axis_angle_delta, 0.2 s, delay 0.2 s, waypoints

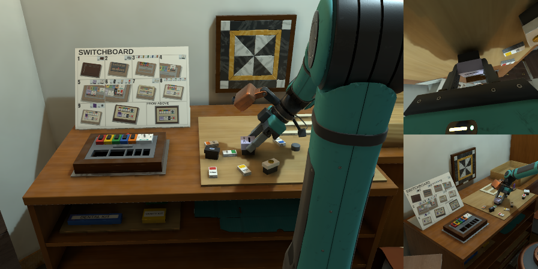R 534 108 825, -3 64 -76, -100 -5 0, 48. Camera -379 145 1318, 88 11 -46, 12 -99 -1

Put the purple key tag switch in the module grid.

position: 0.0 0.0 -0.8; rotation: 0.99 0.11 0.00 1.2; gripper: 3.8
